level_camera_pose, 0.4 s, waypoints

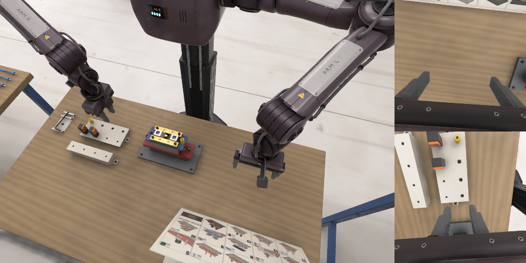R -353 709 479, 0 100 0, 31 0 95, 32. L 160 685 249, 0 100 0, -95 0 31, 110. Base. Camera 857, -2 87 49, 100 3 0
R412677370500600500531500595032 L540671312500600500405500531110 B500500500

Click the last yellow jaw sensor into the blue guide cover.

R380693382500600500531500595032
